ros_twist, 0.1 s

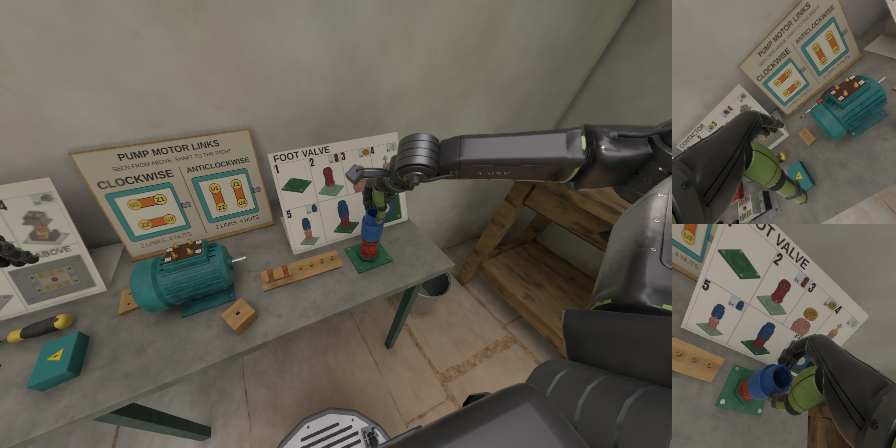R 489 -258 172, -1 -1 -100, 100 -10 -1, 42, tips 15 17 124, 24 75 125, 7 73 125, -10 40 66, -21 39 59. L 406 370 261, 0 0 -100, -100 0 0, 96, tips 15 12 123, 21 -106 124, 4 -106 125, -13 -107 122, -28 -104 102. Base. Head -18 43. Camera 100 -27 539, 70 -23 -68, -31 -95 0

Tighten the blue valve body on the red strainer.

right_twist: {linear: {x: -0.003, y: -0.006, z: 0.002}, angular: {x: -0.03, y: 0.00, z: -0.86}}
right_gripper: {position: 0.037}
right_thumb: {thumb_x: 0.001, thumb_y: -0.015, thumb_z: 0.000}
right_index: {index_x: 0.000, index_y: 0.000, index_z: 0.000}
right_middle: {middle_x: 0.000, middle_y: 0.000, middle_z: 0.000}
right_ring: {ring_x: 0.000, ring_y: 0.000, ring_z: 0.000}
right_little: {little_x: 0.000, little_y: 0.000, little_z: 0.000}
left_twist: {linear: {x: 0.000, y: 0.000, z: 0.000}, angular: {x: 0.00, y: 0.00, z: 0.00}}
left_gripper: {position: 0.096}
left_thumb: {thumb_x: 0.000, thumb_y: 0.000, thumb_z: 0.000}
left_index: {index_x: 0.000, index_y: 0.000, index_z: 0.000}
left_middle: {middle_x: 0.000, middle_y: 0.000, middle_z: 0.000}
left_ring: {ring_x: 0.000, ring_y: 0.000, ring_z: 0.000}
left_little: {little_x: 0.000, little_y: 0.000, little_z: 0.000}
cmd_vel: {linear: {x: 0.000, y: 0.000}, angular: {z: 0.00}}
head: {pan: 0.00, tilt: 0.00}
